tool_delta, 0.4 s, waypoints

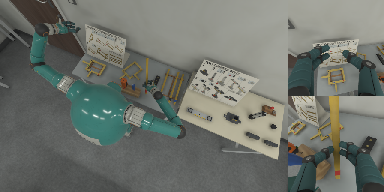R 35 1158 532, -35 59 73, 94 23 27, 11, tips 0 -13 144, 12 15 146, -12 15 146. L -479 803 799, 47 57 67, 82 0 -57, 33, tips 0 26 145, 12 -24 147, -12 -24 147. Base. Camera 1295, 1 94 33, 100 -1 0

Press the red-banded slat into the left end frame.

R586484574523539477489t500530481i500473487m500473487 L500500500500500500501t500500500i500500500m500500500 B500500500
